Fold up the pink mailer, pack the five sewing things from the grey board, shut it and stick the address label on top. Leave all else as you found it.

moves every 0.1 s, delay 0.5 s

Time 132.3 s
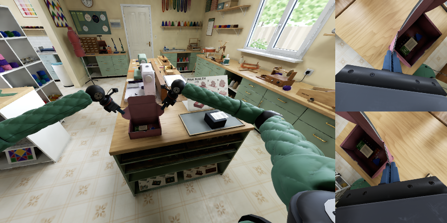C537 R488619414455586523544499590002e627597355 L423619402534586538574500432002e325585284 E486536

R492502490505526503500 L511501494505475499500
R491502489506526504500e474515508 L512502494506474498500
R492503489507524504500e474515507 L512503493508475498500
R492504489508524505500e472518505 L512503493509476498500
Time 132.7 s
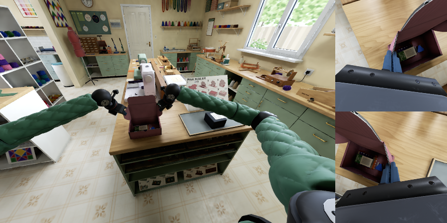C537 R485619411467585540575498566002e623599356 L426619399516585550594502467002e326585285 E486536

R492505489509524506500e471522503 L511504493511477497500
R494507489512518506500e481520500 L509507492514482498500
R498510487517509505500 L506510489518491500500
R502512487520502504500 L504512487520498503500e498520487
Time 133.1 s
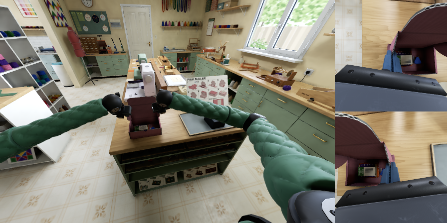C537 R482620406484579559596499529002e612606360 L431621397494579561600501509002e332592292 E486536

R503513487521500504500 L503513487521500504500e497520484
R502514489521500504500 L502514489521500504500e498522484
R502515491521500503500 L502516491521500503500e500524484
R502516493521500503500 L501517492521500503500e501525485
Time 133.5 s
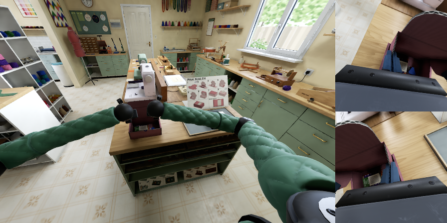C537 R479623403494568573600504504002e605612360 L435623394479568570594496533002e337598295 E486536

R502516494521500504500 L501516493521500504500e503525486
R502513495517499502500 L501514493517501505500e502519488
R503508496512498498500 L500509494510503505500e499508491
R502503498506497497500 L499504497504503504500
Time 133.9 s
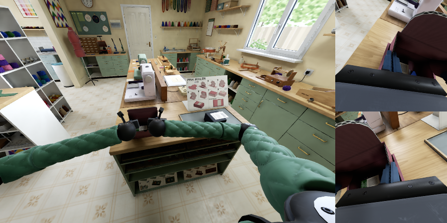C537 R480630398491540591599509506002e610620354 L436630390475540588595490531002e336609288 E486536

R501501499 L499501498501502502500
hold
hold
hold
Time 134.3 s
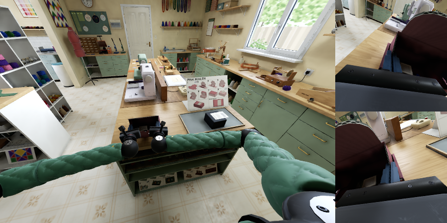C537 R481635396488517598599511510002e612625350 L436635388475517595596489527002e336616283 E486536

hold
R502498500501498496500 L499500499499503503500
R504499500501495493515 L497500498499506506500
R503499500501496494512 L497500498499505505500
hold
L500499499
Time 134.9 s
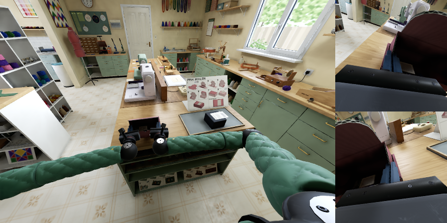C537 R481636396486514598599508513002e614624350 L436636387476514596597492525002e335616282 E486536

R501498497
R504496484e501500499
R506494473e503501498
R506494477499499499500
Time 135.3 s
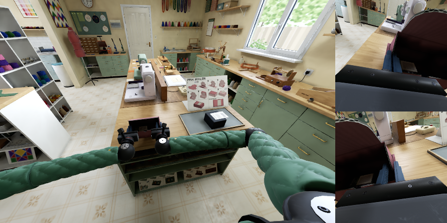C537 R482636396482514597598501518017e617622350 L435636387481513597598498519002e333613280 E486536

R507496489498498498500
R513496498495496495500
R520494503492494492500
R524490506489492490500
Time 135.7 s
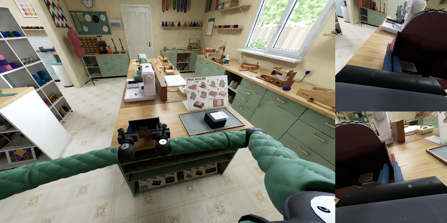C537 R483635391482514597598501518014e618622349 L435636387481513597598498520002e333613280 E486536

R523489508487490490500e535458496
R515487510486487490500e530455498
R507485513485485490507e524456500
R500481516483482490500e516452504
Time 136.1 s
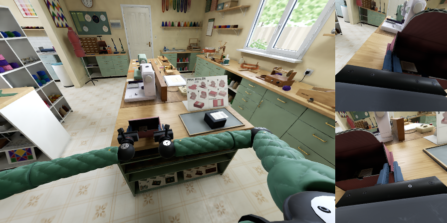C537 R489634389478522595597495523014e626616348 L435636387481513597598498520002e333613280 E486536

R495479518481480490517
R492477520480479490500
R490480518480479491509
R487483516480479491500
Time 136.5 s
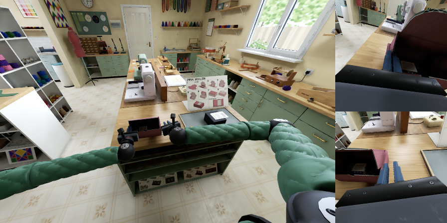C537 R495630393469541586591488539014e636603346 L434636387481513597598498520002e332613280 E486536

R485486515480478490510
R481490512479478490500
R478494509479479490509
R476498507480479490500
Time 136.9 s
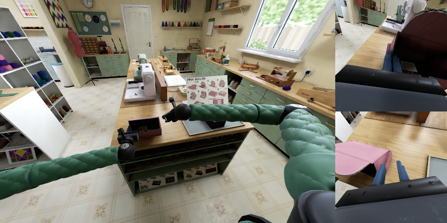C537 R492621402455569557572491569040e641579349 L434636387481513597598498520002e332613280 E486536

R473501505480478490510
R472503503480478490500
R470505502480478490510
R470507502480478490500e428504528
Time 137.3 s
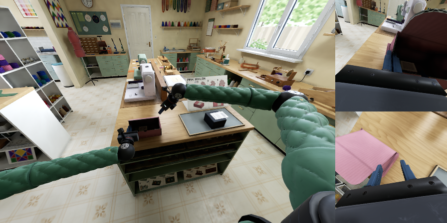C537 R486617407453585524550503586058e635570356 L435636387481513597598498520002e332613280 E486536

R470507502480479490510
R470507503481479490500
R471508502481479490509
R472509500482480490500
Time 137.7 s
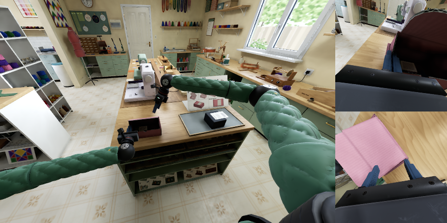C537 R475619410466592483522525594078e614568368 L435636387481513597598498520002e332613280 E486536

R475512498485482491510e419506506
R481518492490488494500e440504502
R487523485494492496500e459500500
R496522484e478503500
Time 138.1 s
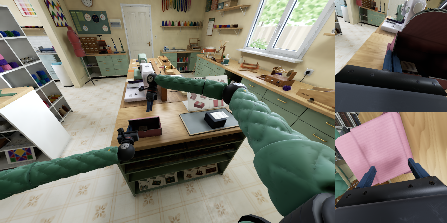C537 R462622411492584446497554584098e577570379 L435636387481513597598498519002e333613279 E486536

R501514487500499499494e491505499 L502499500499500500514
R503507492500500500500e494507499 L502499499499500500512
hold
hold
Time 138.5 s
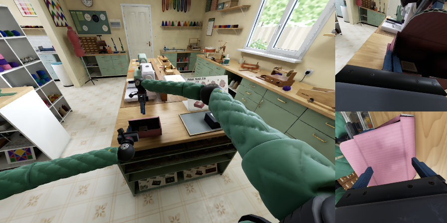C537 R453629409511573433487568572108e557572380 L435636386481513597598498519002e334613279 E486536

L501498497
L505495481e499500498
L510492462497500500500e497500494
L514489461487500498500e498495500
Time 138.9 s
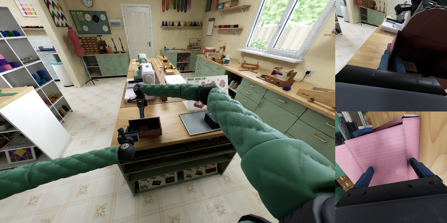C537 R452634405513572432487569571102e554572380 L435636386481514597598498519014e333613279 E486536

L516487471477500496500e501489511
L517487482470500494500e506489518
L517488487467500494500
L517488490466501494500
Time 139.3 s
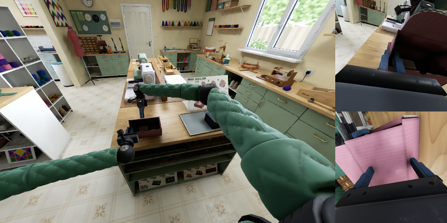C537 R452634405513572432487569571102e555572380 L437635379481516597598499519014e332613278 E486536

R501500499 L517486491466501493500e511482529
L516485492464501491500e514482529
L517484493463501490500e515486528
L516483496462500488500e518492526
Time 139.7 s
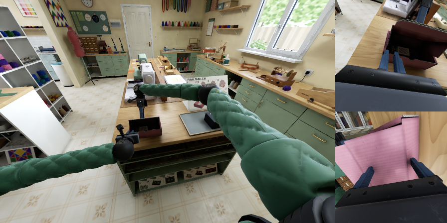C537 R453634405513572432487569571102e555572380 L442631370483548586598499520014e333610282 E486536

L516483498462500486500e520497524
L515483500463500485507e515489522
L514483502464499485500e514487521
L513481504464498484508e513485520
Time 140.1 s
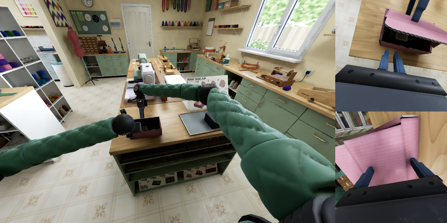C537 R452634405513572432487569571102e554572380 L449625366494588547598497519014e339601295 E486536

L513482505465498483500e515493518
L512482506465498482511e519504517
L512484505465498483500e518503516
L510486504472499486500e515500514
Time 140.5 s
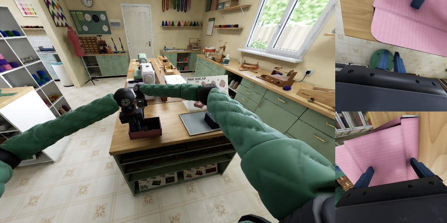C537 R452635405513572432487569571102e554572380 L454620366511599502597489523021e343598302 E486536

L506492502487499493500
hold
hold
hold
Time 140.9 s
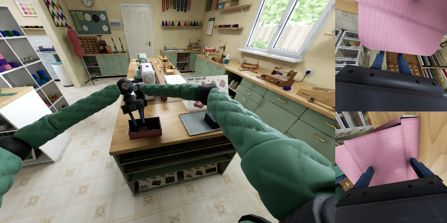C537 R452634404513572432487569571102e554572380 L460612368537578449591479535036e350594310 E486536

hold
hold
R502500499 L502500500
hold
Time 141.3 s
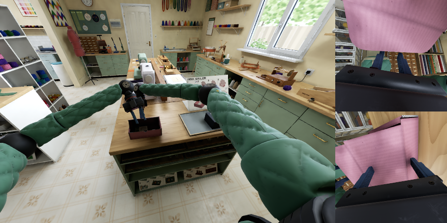C537 R452634404513572432487569571102e555571380 L461610369542569441590478538036e352594311 E486536

hold
R502499499
hold
hold
R502498499499500500500 L502502502
